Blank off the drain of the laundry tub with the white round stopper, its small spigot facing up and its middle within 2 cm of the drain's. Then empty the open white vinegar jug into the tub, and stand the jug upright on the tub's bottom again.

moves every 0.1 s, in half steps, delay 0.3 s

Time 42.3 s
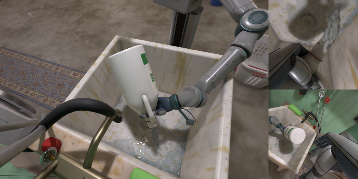C556 R487529410500600499461499408093t515490622i521603619m504605623r487605619l472601598e466513510 L496639308406498466519415451048t514492622i521427624m505430624r488420620l472398598e602582367

hold
hold
hold
hold
hold
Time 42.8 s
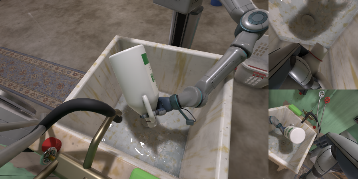C556 R487529410500600499461499408093t515490622i521603619m504605623r487605619l472601598e466513510 L497639308406498466519415451048t514492622i521427624m505430624r488421619l472398598e602582367

hold
L500500500502500501500
hold
hold
hold
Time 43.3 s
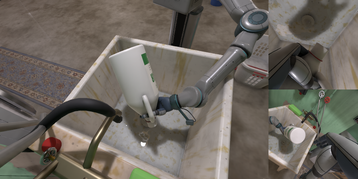C556 R487529410500600499461499408093t515490622i521603619m504605623r487605619l472601598e466513510 L496639308406498466520415451048t514492622i521427624m505430624r488421619l472398598e602582367

hold
hold
hold
hold
hold
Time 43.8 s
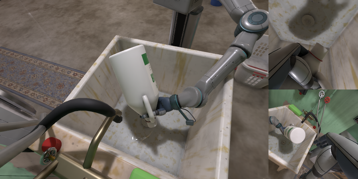C556 R487529410500600499461499408093t515490622i521603619m504605623r487605619l472601598e466513510 L496639308406498466520415451048t514492622i521427624m505430624r488421619l472398598e602582367

hold
hold
hold
hold
hold
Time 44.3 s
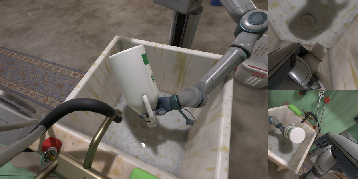C556 R487529410500600499461499408093t515490622i521603619m504605623r487605619l472601598e466513510 L496639308406498466520415451048t514492622i521427624m505430624r488421619l472398598e602582367

hold
hold
hold
hold
hold
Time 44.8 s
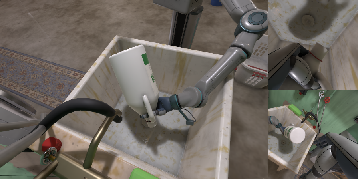C556 R487529410500600499461499408093t515490622i521603619m504605623r487605619l472601598e466513510 L497639308406498466520415451048t514492622i521427624m505430624r488421619l472398598e602582367

hold
hold
hold
hold
hold
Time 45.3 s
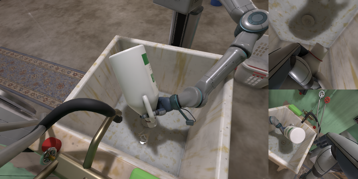C556 R487529410500600499461499408093t515490622i521603619m504605623r487605619l472601598e466513510 L497639308406498466520415451048t514492622i521427624m505430624r488421619l472398598e602582367

hold
hold
hold
hold
hold
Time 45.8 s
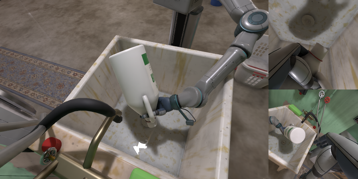C556 R487529410500600499461499408093t515490622i521603619m504605623r487605619l472601598e466513510 L497639308406498466520415451048t514492622i521427624m505430624r488421619l472398598e602582367

hold
hold
hold
hold
hold
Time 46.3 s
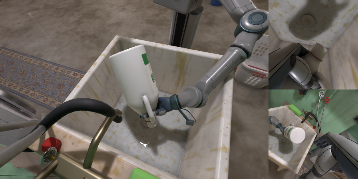C556 R487529410500600499461499408093t515490622i521603619m504605623r487605619l472601598e466513510 L496639308406498466520415451048t514492622i521427624m505430624r488421619l472398598e602582367

hold
hold
hold
hold
hold
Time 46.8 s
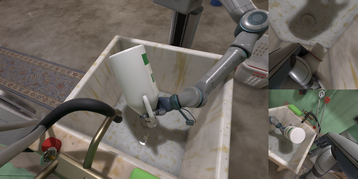C556 R487529410500600499461499408093t515490622i521603619m504605623r487605619l472601598e466513510 L496639308406498466520415451048t514492622i521427624m505430624r488421619l472398598e602582367

L505494496492500495500
L510488492483498489500
L515482488476498485500
L517482485471498482500
L518480483471496479500
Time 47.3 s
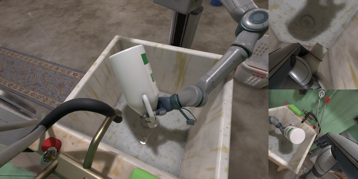C556 R487529410500600499461499408093t515490622i521603619m504605623r487605619l472601598e466513510 L498638307406499466516411457048t514492622i521427624m505430624r488421619l472398598e604580367

L518480483471496479500
L517478485470496480500
L517478485470496480500
L517478485471496479500
L518480483471496479500
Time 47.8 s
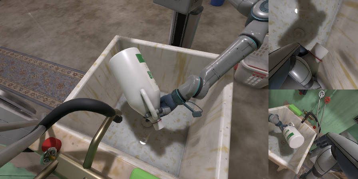C556 R487529410500600499461499408093t515490622i521603619m504605623r487605619l472601598e466513510 L502633302408507462499401484048t514492622i521427624m505430624r488421619l472398598e608571367

L518480483470496480500
L518480483470494480500
L517480485470494480500
L517480485470496480500
L518480483470496480500
